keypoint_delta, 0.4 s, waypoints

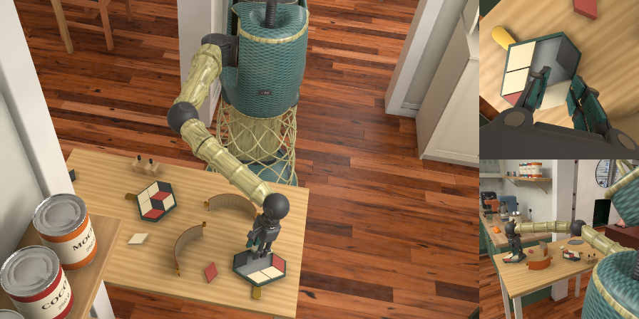R 142 1511 915, -19 98 -9, -41 1 91, 41. Camera 2456, 4 75 66, 100 -5 0

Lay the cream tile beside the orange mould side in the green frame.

R497510500496499510504499492
